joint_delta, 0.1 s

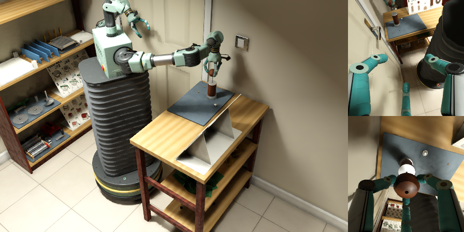R joints 103 37 -103 77 -113 106 -9, 582 -261 1028, 0 0 -100, -97 -25 0, 51, tips 0 -32 146, 29 17 146, -30 17 146. L joints 5 66 35 136 -92 106 -120, 301 276 1131, 26 -72 -64, -79 -54 29, 90, tips 0 53 147, 46 -26 147, -46 -26 147. Torso joints 387. Base. Camera -384 -1853 2183, 31 71 -63, 91 -41 -2

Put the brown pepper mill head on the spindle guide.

R481503502506495482512485t500513496i483489493m516490494 L500500500500500500500501t500500499i500500500m500500500 B500500500
